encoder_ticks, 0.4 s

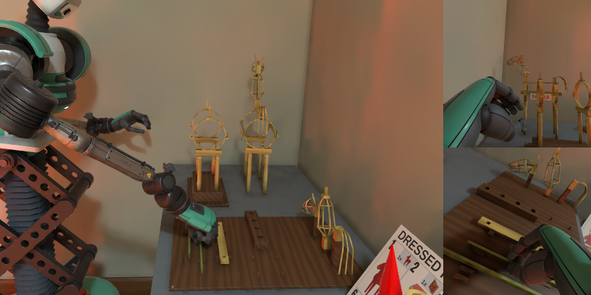R joints 74 65 -105 92 53 -17 58, 521 -292 21, 0 28 -96, 100 0 0, 2, tips 15 37 125, 24 54 126, 6 54 126, -10 40 66, -21 39 60. L joints -51 1 24 131 149 -36 -93, 314 271 196, 79 -50 -35, -57 -38 -73, 13, tips 15 -33 124, 21 -61 125, 4 -61 125, -12 -62 122, -28 -63 109. Torso joints 252. Base. Camera 479 -1209 524, 9 96 -26, 100 -9 4
2890,2792,850,3090,2647,1857,2710,2,15,37,125,24,54,126,6,54,126,-10,40,66,-21,39,60,1464,2057,2316,3536,3747,1640,984,13,15,-33,124,21,-61,125,4,-61,125,-12,-62,122,-28,-63,109,252,0,0,2048

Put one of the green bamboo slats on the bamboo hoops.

2902,2797,843,3098,2653,1852,2707,0,16,48,121,23,52,124,6,50,124,-10,40,64,-21,39,57,1464,2057,2316,3536,3747,1640,984,13,15,-32,124,21,-61,125,4,-61,124,-12,-61,122,-28,-63,109,252,0,0,2048
